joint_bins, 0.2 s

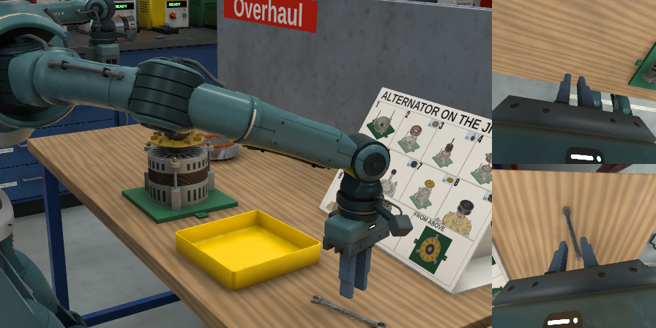R joints 98 69 -122 65 -76 69 -116, 454 -564 56, 0 1 -100, -94 -33 0, 26. L joints 126 89 -118 123 -84 97 -142, 331 388 198, 0 0 -100, 7 -100 0, 14. Torso joints 406. Base. Camera -105 -1289 547, 43 85 -31, 89 -45 1

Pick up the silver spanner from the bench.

123 127 128 127 129 123 128 59 128 128 128 128 128 128 128 32 128 128 128 128
